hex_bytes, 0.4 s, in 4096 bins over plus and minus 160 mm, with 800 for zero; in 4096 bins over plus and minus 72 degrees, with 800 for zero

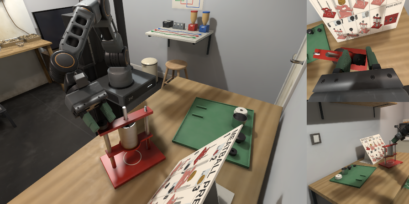R -151 318 358, 57 64 -51, -67 1 -74, 42. Base. Camera 545, -2 58 81, 100 4 0

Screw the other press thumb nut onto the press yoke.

8207F56EA80B8007F89A4800800800
